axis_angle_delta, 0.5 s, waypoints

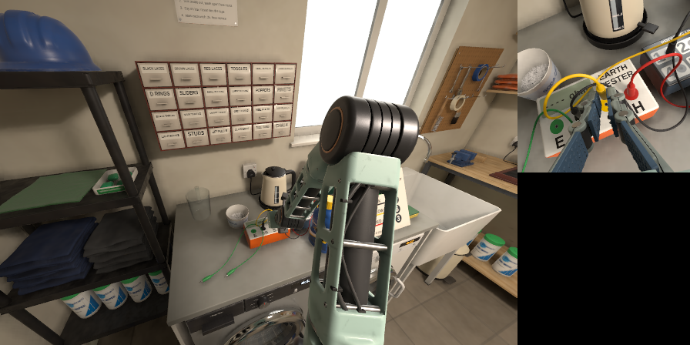R 546 -163 1019, 68 -14 -72, -19 -98 0, 11. Base. Camera 5 104 1605, 82 -29 -50, -34 -94 0

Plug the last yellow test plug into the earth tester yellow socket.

position: -0.1 0.3 -0.7; gripper: 0.0
base: 0.0 0.0 0.0
